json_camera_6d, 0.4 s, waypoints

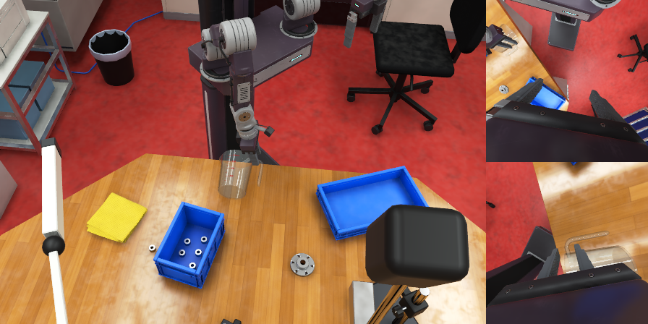R 47 -18 1615, 20 56 80, -14 83 -54, 36. L 372 -399 1413, 0 61 80, 78 -50 38, 110. Camera 1373, 0 -61 -79
{"right": {"position": [0.047, -0.018, 1.615], "rotation": [0.970, 0.010, -0.244, -0.145, 0.828, -0.542], "gripper": 0.036}, "left": {"position": [0.372, -0.399, 1.413], "rotation": [-0.623, -0.622, 0.474, 0.782, -0.495, 0.378], "gripper": 0.110}}

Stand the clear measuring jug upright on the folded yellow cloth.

{"right": {"position": [0.053, -0.002, 1.640], "rotation": [0.971, 0.012, -0.238, -0.144, 0.825, -0.546], "gripper": 0.000}, "left": {"position": [0.372, -0.399, 1.412], "rotation": [-0.623, -0.621, 0.475, 0.782, -0.495, 0.378], "gripper": 0.110}}
